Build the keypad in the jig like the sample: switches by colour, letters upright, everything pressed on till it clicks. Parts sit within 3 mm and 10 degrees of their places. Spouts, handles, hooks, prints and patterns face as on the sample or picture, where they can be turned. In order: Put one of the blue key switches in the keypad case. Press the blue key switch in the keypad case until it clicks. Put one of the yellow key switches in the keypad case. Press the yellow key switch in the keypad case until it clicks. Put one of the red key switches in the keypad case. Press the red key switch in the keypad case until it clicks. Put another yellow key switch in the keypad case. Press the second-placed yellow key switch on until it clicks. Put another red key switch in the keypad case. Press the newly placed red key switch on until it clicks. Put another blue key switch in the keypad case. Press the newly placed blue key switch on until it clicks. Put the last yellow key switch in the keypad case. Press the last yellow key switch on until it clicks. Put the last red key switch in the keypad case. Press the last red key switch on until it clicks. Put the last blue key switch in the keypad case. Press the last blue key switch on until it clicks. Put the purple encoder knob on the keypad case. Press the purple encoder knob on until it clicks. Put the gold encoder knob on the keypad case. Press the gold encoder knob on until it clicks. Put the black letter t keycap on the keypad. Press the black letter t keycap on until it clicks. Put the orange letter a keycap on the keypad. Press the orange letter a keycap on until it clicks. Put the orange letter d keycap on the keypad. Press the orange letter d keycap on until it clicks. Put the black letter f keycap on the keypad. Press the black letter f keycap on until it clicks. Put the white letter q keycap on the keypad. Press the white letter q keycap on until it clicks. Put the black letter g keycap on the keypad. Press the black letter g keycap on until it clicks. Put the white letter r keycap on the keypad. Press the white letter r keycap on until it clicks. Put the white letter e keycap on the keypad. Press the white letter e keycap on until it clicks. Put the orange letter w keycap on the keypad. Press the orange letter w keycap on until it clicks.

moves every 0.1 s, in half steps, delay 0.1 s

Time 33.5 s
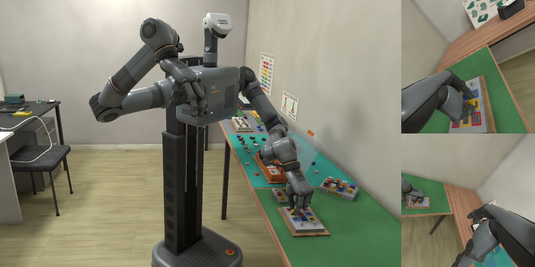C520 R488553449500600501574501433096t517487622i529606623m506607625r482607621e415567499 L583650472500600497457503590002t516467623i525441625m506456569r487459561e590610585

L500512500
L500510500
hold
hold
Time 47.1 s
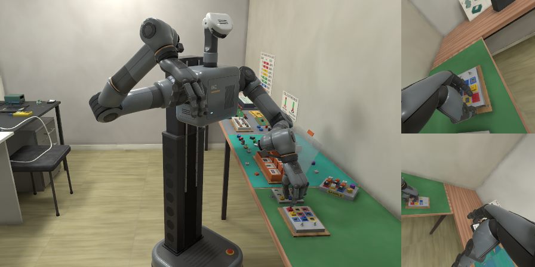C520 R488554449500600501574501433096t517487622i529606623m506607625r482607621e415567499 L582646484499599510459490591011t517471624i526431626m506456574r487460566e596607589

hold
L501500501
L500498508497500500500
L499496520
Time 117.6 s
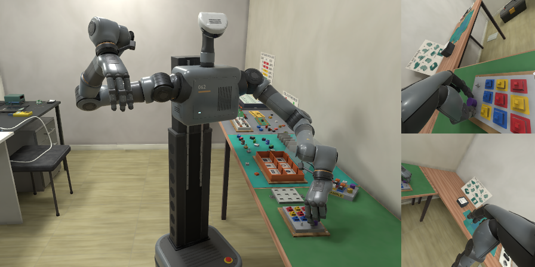C520 R439553462500600501547501412096t517487622i529606623m506607625r482607621e387567534 L596650457519597486561500579006t516471623i525440625m506456568r487459560e610598570

hold
hold
hold
Lt500497500i500502500
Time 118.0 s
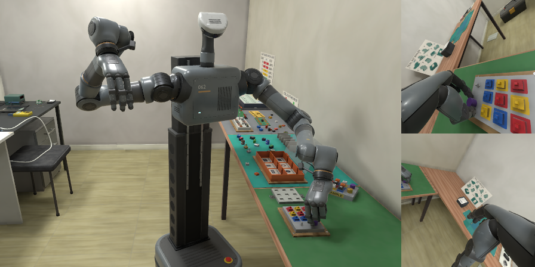C520 R439553462500600501547501412096t517487622i529606623m506607625r482607621e387567534 L596650457519597486561500579006t516471623i525440625m506456568r487459560e610598570

L500500500501500499500t500501500i500501500
Li500499500
L500500500500500500500t500502500i500498500
Lt500502500i500497500
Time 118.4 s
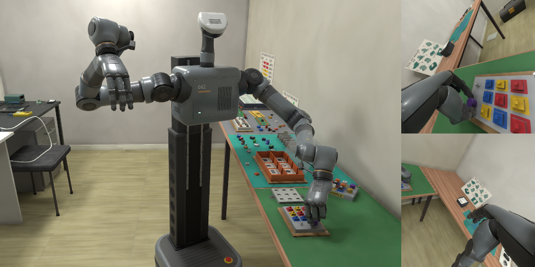C520 R439553462500600501547501412096t517487622i529606623m506607625r482607621e387567534 L596650457519597487561499579008t516472623i525439625m506456568r487459560e610598570

Lt500503500i500497500
Li500496500
L500500500501500499500t501501500i501496500m500500503r500501503
L500498500m500500505r500501504
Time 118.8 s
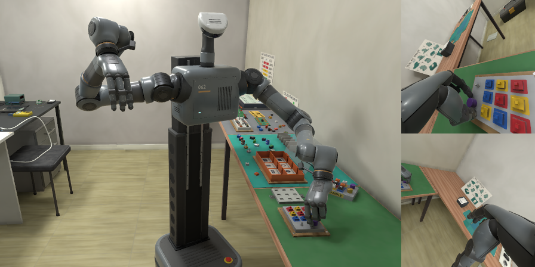C520 R439553462500600501547501412096t517487622i529606623m506607625r482607621e387567534 L596650457519597487561499579013t516475623i525435625m506456568r487459561e610598570

L500492500503500497500m500500505r500501505
L501474499508498503500i500499500m500500504
L506460500517498509500r500500502
L519470509521498514500
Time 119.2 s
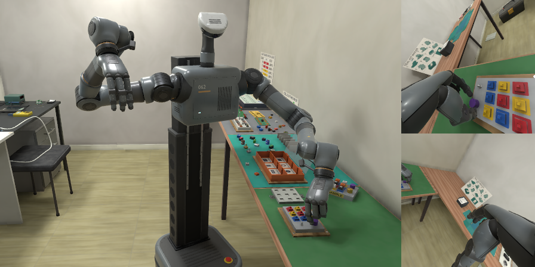C520 R439553462500600501547501412096t517487622i529606623m506607625r482607621e387567534 L596647457518598492561496579014t517475623i525432625m506456574r487460566e611597568

L529488520519498515500
L523504517515500511500
L508514506510500507500
L499522499
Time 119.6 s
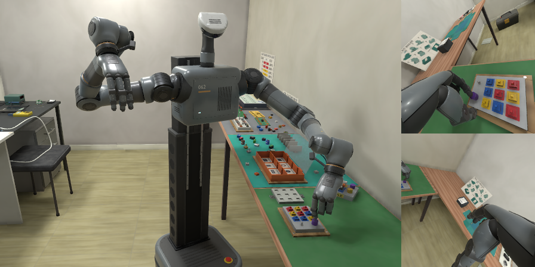C520 R439553462500600501547501412096t517487622i529606623m506607625r482607621e387567534 L600645461509599504561491579014t517475623i525432625m506456575r487460566e611592565

L499526499503500500500
L500532500
L501536501i500496501
L504536504i501493502
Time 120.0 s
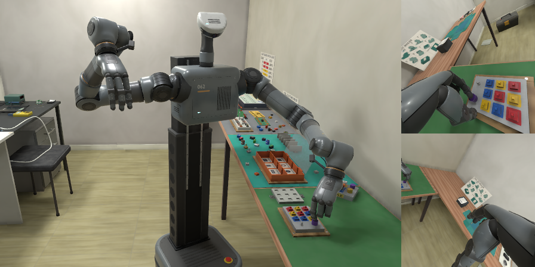C520 R438553463500600500547500412096t517487622i529606623m506607625r482607621e387567534 L599647459508600504561492579011t517475623i525439622m506456575r487460566e609593563

Li501490503
R506500495 L508534509i501488504
L510532507i501487505
L510518507i501485505
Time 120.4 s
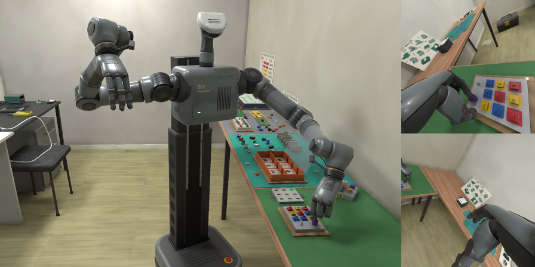C520 R438553463500600500547500412096t517487622i529606623m506607625r482607621e387567534 L599647459507600504561492579011t517475624i525439622m506456575r487460566e609593563

L510502507i501484504
L507494505i501486503
L500486500i501489502
L496486498
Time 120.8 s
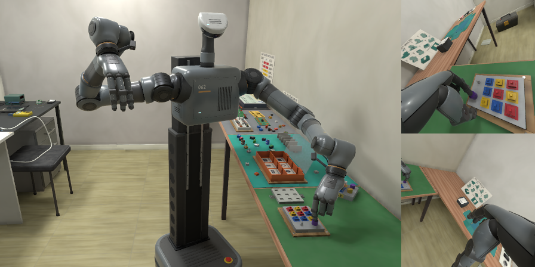C520 R440553462500600501547501412096t517487622i529606623m506607625r482607621e387567534 L601645461508599506561490579018t517475623i526424627m506456575r487460566e611592564

R496500501 L497490500i500504499
Li499509498
hold
Li500505499
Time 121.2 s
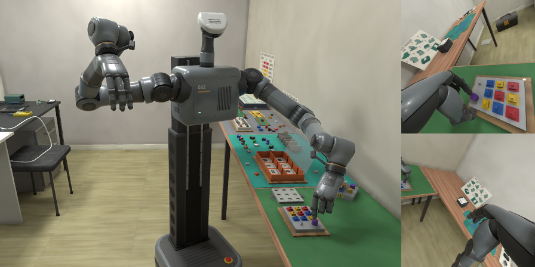C520 R439553462500600501547501412096t517487622i529606623m506607625r482607621e387567534 L600643460509599506561490579016t517475623i526429626m506456575r487460566e611592564

hold
hold
L501502501
hold
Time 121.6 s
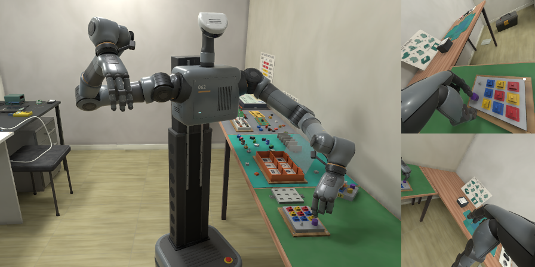C520 R439553462500600501547501412096t517487622i529606623m506607625r482607621e387567534 L600644460509599506561490579014t517475624i525432625m506456575r487460566e611592564

hold
hold
L500508500
L500518500
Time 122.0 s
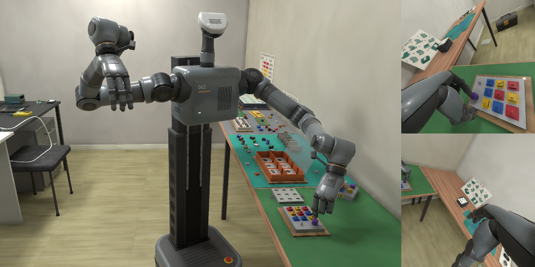C520 R439553462500600501547501412096t517487622i529606623m506607625r482607621e387567534 L600644460509599506561490579014t517475624i525432625m506456575r487460566e611592564

L499526499
L499530499
L500538503
L503542503i500494501
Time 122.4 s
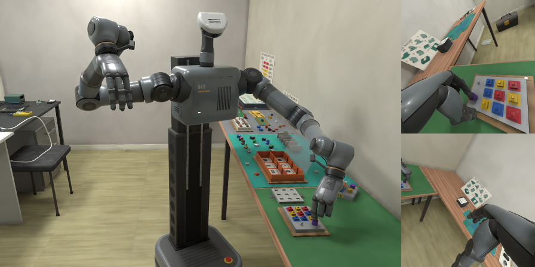C520 R438553463500600500547500412096t517487622i529606623m506607625r482607621e387567534 L599647460508600504561492579011t517475624i525438623m506456575r487460566e609593563

L504542504i501492502
L507540507i501489503
R509500495 Li501486505
L509536510i501484505
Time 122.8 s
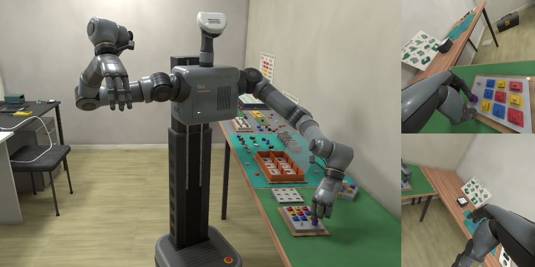C520 R438553463500600500547500412096t517487622i529606623m506607625r482607621e387567534 L599647459508600504561492579010t517475624i525440621m506456575r487460566e609593563

L509520510i501483505
L509504510i502482505
L505492506i501483503
R500500497 L501484501i501486502
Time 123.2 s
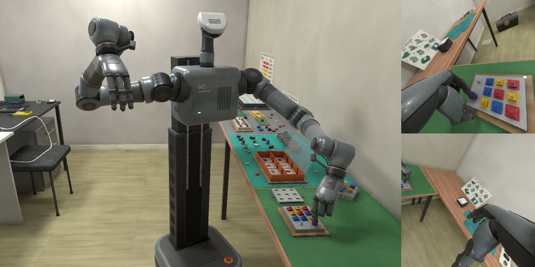C520 R439553462500600501547501412096t517487622i529606623m506607625r482607621e387567534 L601646461508600506561491579014t517475623i525432626m506456575r487460566e610593564

L497484497
Li499506499
Li499511498
Li499510498
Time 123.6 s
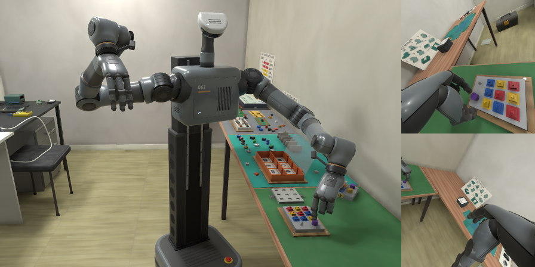C520 R439553462500600501547501412096t517487622i529606623m506607625r482607621e387567534 L600644460509599506561490579018t517475623i526424626m506456575r487460566e611592564

L500500503
L498494507499498501500i500502500e511496512
L495488515499492501500
L489476535497484503500
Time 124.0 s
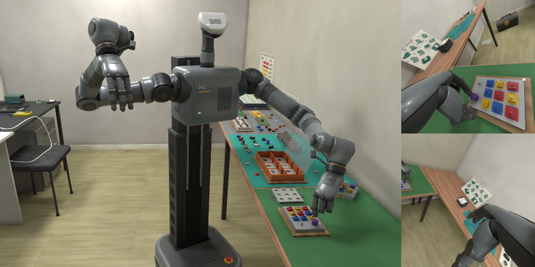C520 R439553462500600501547501412096t517487622i529606623m506607625r482607621e387567534 L600643461508600506560490580014t517475624i525432625m506456575r487460566e612592565

L482468554496478504500
R501500501 L479466571494472505500
L477466578494468508500
L476472571494470508500
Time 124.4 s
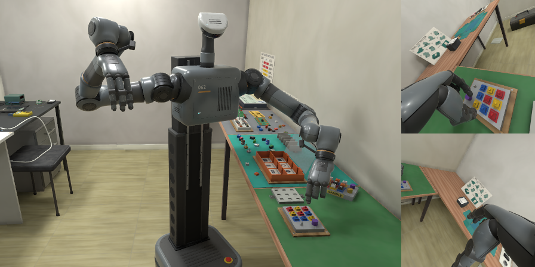C520 R439553462500600501547501412096t517487622i529606623m506607625r482607621e387567534 L595635476503600503542496591014t517475624i525432625m506456575r487460566e619594584

L476480560494474505500
L483490540497482503500
L491496522500490503500
L497498508
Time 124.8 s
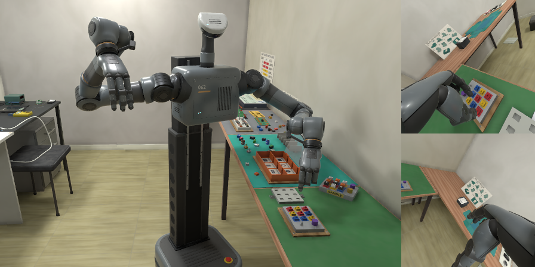C520 R439553462500600501547501412096t517487622i529606623m506607625r482607621e387567534 L591633485500600499529500596014t517475624i525432625m506456575r487460566e620596595

L499500501500500500500
hold
hold
B499500501
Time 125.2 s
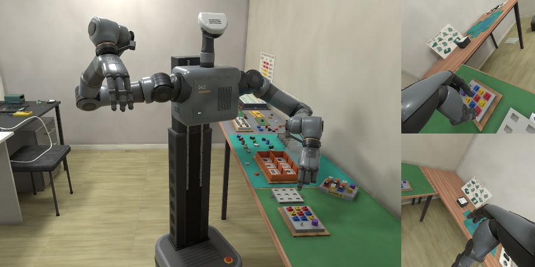C520 R439553462500600501547501412096t517487622i529606623m506607625r482607621e387567534 L591632486500600499528501596014t517475624i525432625m506456575r487460566e620596596

B495500508
B487500521
L501498504 B477499537
R500496508 B467498551
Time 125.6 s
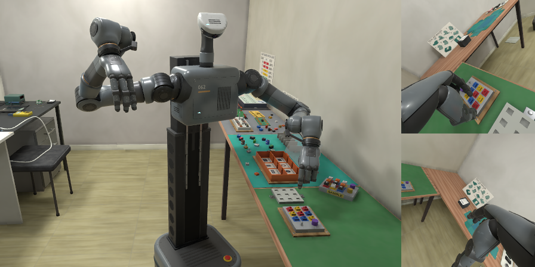C520 R442554462500600501550501413096t517487622i529606623m506607625r482607621e387567533 L593633492500600500524500597014t517475623i525432625m506456575r487460566e619596601

R501494510 L501496510 B460498560
B456497566
B454497570
B453497571
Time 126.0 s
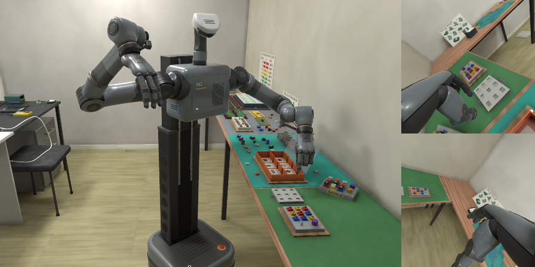C520 R459553470500600501566501425096t517487622i529606623m506607625r482607621e391567529 L601632528500600499506501600014t517475623i525432625m506456575r487460566e607596636

R500502497 B454497568
B457497564
B462498556
B469498543
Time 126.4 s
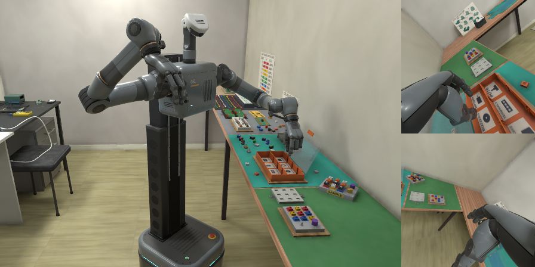C520 R474553481500600500580501440096t517487622i529606623m506607625r482607621e396567524 L602632567500600499485501599014t517475623i525432625m506456575r487460566e584596675

R499502496 B478499531
L502502493 B488499516
R500502494
L503502494
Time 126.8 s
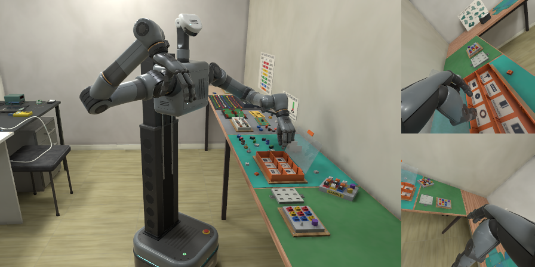C520 R478553486500600500584500446096t517487622i529606623m506607625r482607621e398567522 L599632582500600499477501597014t517475623i525432625m506456575r487460566e570596692

R503502497
hold
hold
hold
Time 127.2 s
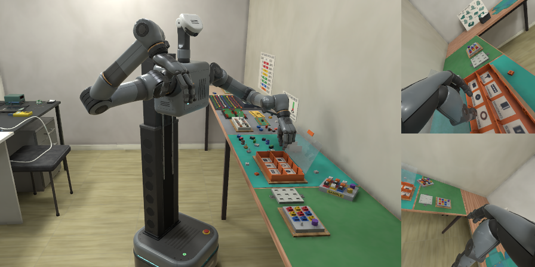C520 R478553486500600501584501446096t517487622i529606623m506607625r482607621e398567523 L599632581500600500477500597014t517475623i525432625m506456575r487460566e570596691

hold
hold
hold
hold
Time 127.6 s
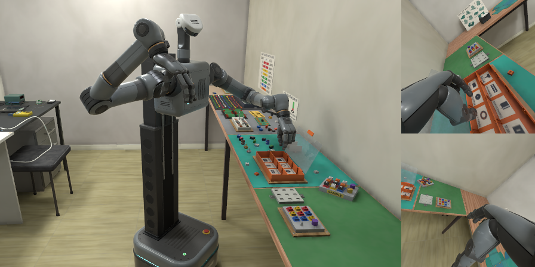C520 R479553486500600501584501446096t517487622i529606623m506607625r482607621e398567523 L599632581500600500477500597014t517475623i525432625m506456575r487460566e570596692

L500500511500498500500
L499502525500496500500
L498504548500492500500
L497508568500490500500
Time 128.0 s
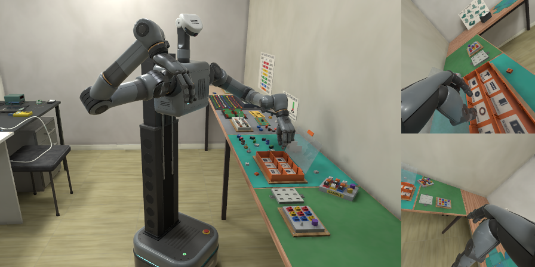C520 R479553486500600501584501446096t517487622i529606623m506607625r482607621e398567523 L599633585500600500475500597014t517475623i525432625m506456575r487460566e569595694

L495514580500488500500
L495518580500488500500
L500520576500488500500
L504516572500490500500
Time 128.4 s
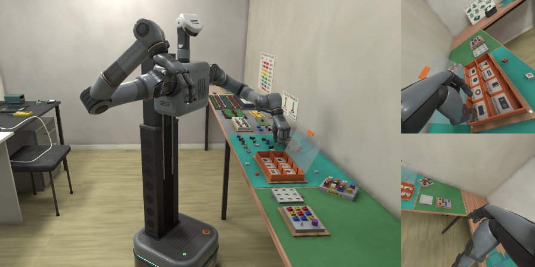C520 R479553486500600501584501446096t517487622i529606623m506607625r482607621e398567523 L598636602500600499466501594014t517475623i525432625m506456575r487460566e562592709

L511510568503490500500
L518504570503488500500
L522500575500488500500
L525498580500488500500
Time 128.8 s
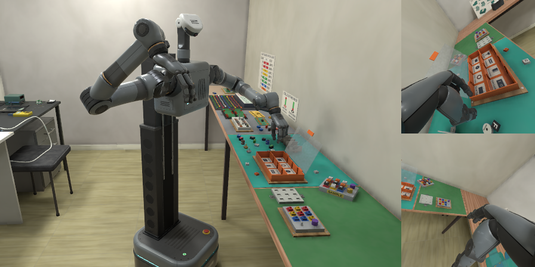C520 R479553486500600501584501446096t517487622i529606623m506607625r482607621e398567523 L601638618500600499458501591014t517475623i525432625m506456575r487460566e554584720

L529498590500486500500
L531498596500484500500
L531498599501484501500
L531500602503482500500
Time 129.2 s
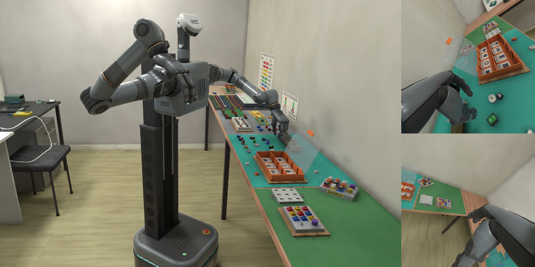C520 R479553486500600501584501446096t517487622i529606623m506607625r482607621e398567523 L608637638500600499448501586014t517475623i525432625m506456575r487460566e545572730

L532502603503482500500
L534502605500484500500
L534502605500484500500
L532504603503482500500
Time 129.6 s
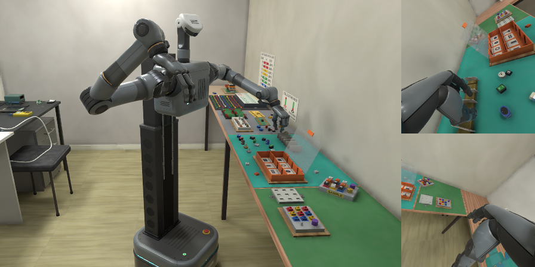C520 R479553486500600501584501446096t517487622i529606623m506607625r482607621e398567523 L616637663500600498437501577014t517475623i525432625m506456575r487460566e532569736

L532504603503482500500
L534504602501484501500e474506507
L532506600500484500500e483502505
L532506600501482499500
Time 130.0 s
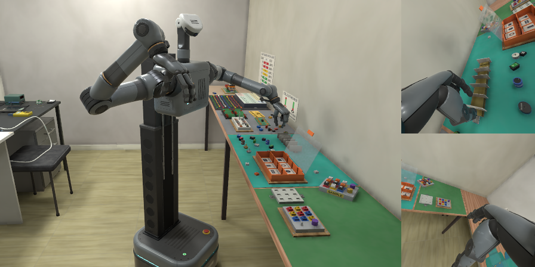C520 R479553486500600501584501446096t517487622i529606623m506607625r482607621e398567523 L623638683500600499428501570014t517475623i525432625m506456575r487460566e528570738

L531506602503482500500
L531508602501484501500
L532508600500484500500
L532508600500482500500e510506496
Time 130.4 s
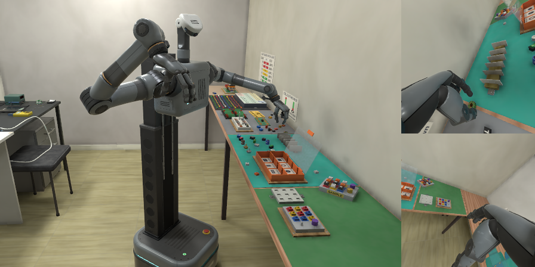C520 R479553486500600501584501446096t517487622i529606623m506607625r482607621e398567523 L631640708500600499419501559014t517475623i525432625m506456575r487460566e526573738

L532510603501482499500e517504495
L532510600501484499500
L529510593500486500500
L526510582501486501500
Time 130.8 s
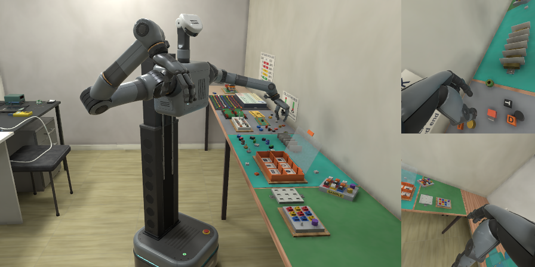C520 R479553486500600501584501446096t517487622i529606623m506607625r482607621e398567523 L638642730500600499412501548014t517475623i525432625m506456575r487460566e531576736

L520512563503488500500
L514514544501492499500
L507512523
L502510509
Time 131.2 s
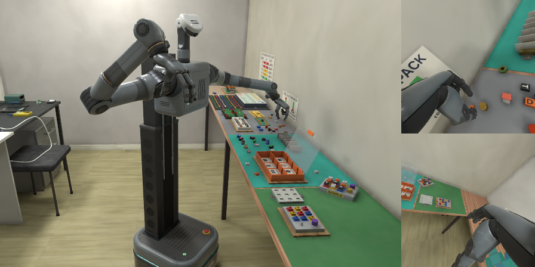C520 R479553486500600501584501446096t517487622i529606623m506607625r482607621e398567523 L641645740500600499410501543014t517475623i525432625m506456575r487460566e535578734

L500506503
hold
hold
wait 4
L499498499
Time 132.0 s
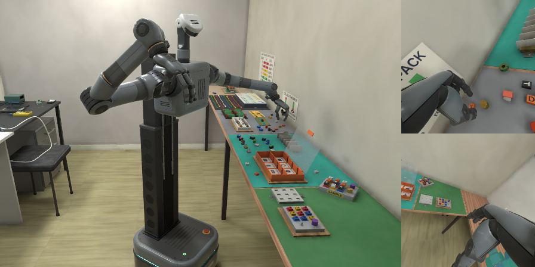C520 R479553486500600501584501446096t517487622i529606623m506607625r482607621e398567523 L641646740500600500410501543014t517475623i525432625m506456575r487460566e535579733

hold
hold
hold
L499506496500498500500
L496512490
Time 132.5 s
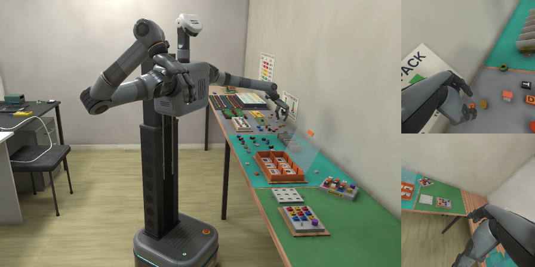C520 R479553486500600501584501446096t517487622i529606623m506607625r482607621e398567523 L641646740501600500410501543014t517475623i525432625m506456575r487460566e535579733

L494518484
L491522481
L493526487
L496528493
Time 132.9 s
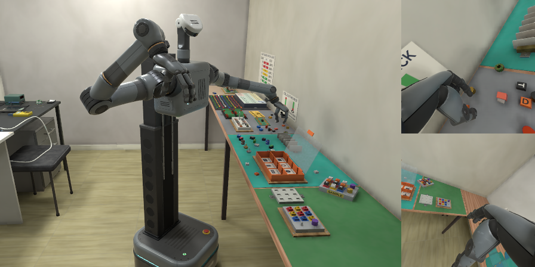C520 R479553486500600501584501446096t517487622i529606623m506607625r482607621e398567523 L639650737500600500409500542014t517475623i525432625m506456575r487460566e534580734

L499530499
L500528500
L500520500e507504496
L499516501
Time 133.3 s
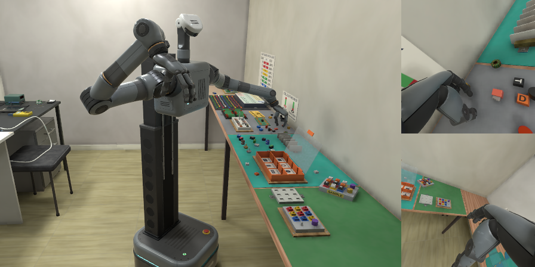C520 R479553486500600501584501446096t517487622i529606623m506607625r482607621e398567523 L639656736500600499409501542014t517475623i525432625m506456575r487460566e534583733

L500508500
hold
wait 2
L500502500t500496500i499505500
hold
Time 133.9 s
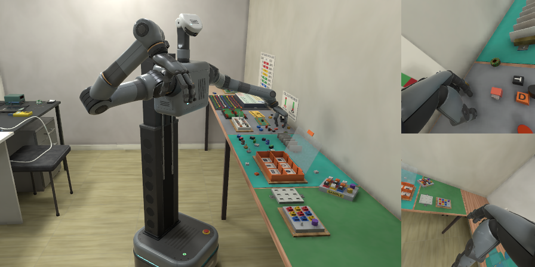C520 R478553486500600501584501446096t517487622i529606623m506607625r482607621e398567523 L639657736501600500409501542014t517475623i525432625m506456575r487460566e535583732

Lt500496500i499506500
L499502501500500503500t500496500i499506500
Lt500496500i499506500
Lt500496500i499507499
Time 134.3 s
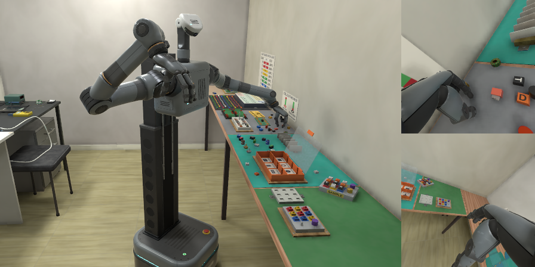C520 R478553486500600501584501446096t517487622i529606623m506607625r482607621e398567523 L639657736500600499409500542007t517471623i525438625m506456575r487460566e535583732

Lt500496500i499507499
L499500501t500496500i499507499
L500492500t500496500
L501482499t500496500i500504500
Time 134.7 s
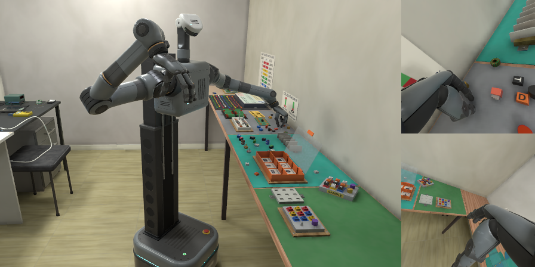C520 R479553486500600501584501446096t517487622i529606623m506607625r482607621e398567523 L639657736499600499409500542000t517466624i524445625m506456575r487460566e535583732

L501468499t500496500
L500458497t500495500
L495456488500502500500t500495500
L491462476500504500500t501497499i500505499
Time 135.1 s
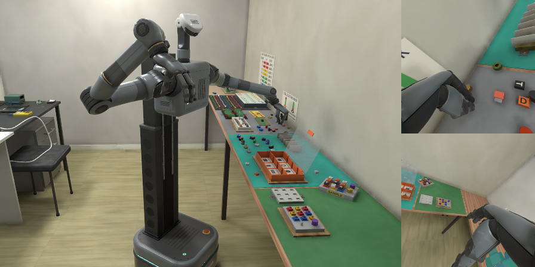C520 R479553486500600501584501446096t517487622i529606623m506607625r482607621e398567523 L639650736500600500409500542000t517461624i524448625m506456575r487460566e533578734

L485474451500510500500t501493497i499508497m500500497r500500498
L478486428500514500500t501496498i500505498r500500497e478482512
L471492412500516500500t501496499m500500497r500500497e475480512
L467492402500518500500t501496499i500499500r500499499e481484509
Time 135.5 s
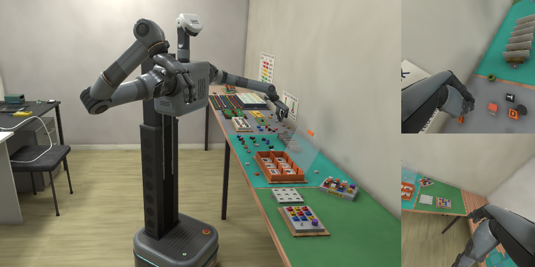C520 R479553486500600501584501446096t517487622i529606623m506607625r482607621e398567523 L635645724500600500413500549000t516462624i524452624m506456572r487460564e528574737

L466494401500518500500t501496499m500501500e487486507
L468494400500518500500t501496499m500500501r500500501e488488505
L468496400499520501500m500500502r500500502e497490503
L468496400497520500500i500498500e503494500
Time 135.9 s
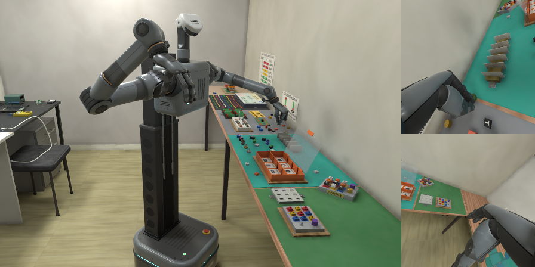C520 R478553486500600501584501446096t517487622i529606623m506607625r482607621e398567523 L628643702500600501421500561000t516462624i524452624m506456572r487459564e526571738

L466496398497518500500e507492499
L466496398500518500500
L466498398500520500500i500499500
L466502398499520501500
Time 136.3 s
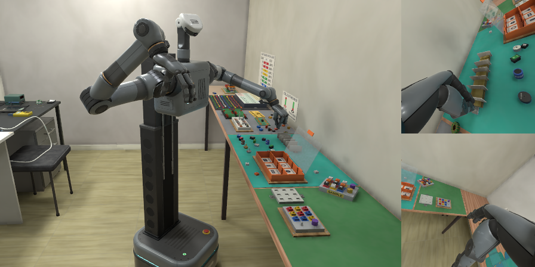C520 R479553486500600501584501446096t517487622i529606623m506607625r482607621e398567523 L620643680500600501430500572000t516462624i524451624m506456573r487459565e529570737

L468504400499518501500
L468504400499518499500t500497499
L468504400499518499500
L466504401499520501500
